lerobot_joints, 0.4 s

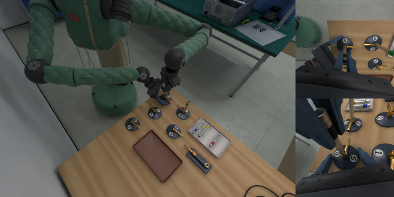R joints 77 -19 -101 92 42 -46 50, 432 594 17, 14 73 -67, 98 -19 0, 78. L joints -43 69 51 131 82 -105 155, 432 596 113, 0 0 -100, 76 65 0, 12. Torso joints 598. Camera 946 575 735, -56 -10 -82, -20 98 2
{"right_j1.pos": 76.9, "right_j2.pos": -18.7, "right_j3.pos": -101.4, "right_j4.pos": 92.1, "right_j5.pos": 42.1, "right_j6.pos": -46.2, "right_j7.pos": 49.9, "right_grip.pos": 71, "left_j1.pos": -43.0, "left_j2.pos": 68.6, "left_j3.pos": 51.1, "left_j4.pos": 131.4, "left_j5.pos": 81.8, "left_j6.pos": -104.7, "left_j7.pos": 155.4, "left_grip.pos": 11, "t1.pos": 598.0}

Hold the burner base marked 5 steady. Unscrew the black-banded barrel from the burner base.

{"right_j1.pos": 76.9, "right_j2.pos": -18.8, "right_j3.pos": -101.4, "right_j4.pos": 92.1, "right_j5.pos": 42.1, "right_j6.pos": -46.3, "right_j7.pos": 49.9, "right_grip.pos": 63, "left_j1.pos": -42.6, "left_j2.pos": 68.5, "left_j3.pos": 51.1, "left_j4.pos": 131.4, "left_j5.pos": 82.0, "left_j6.pos": -105.1, "left_j7.pos": 159.1, "left_grip.pos": 23, "t1.pos": 598.0}
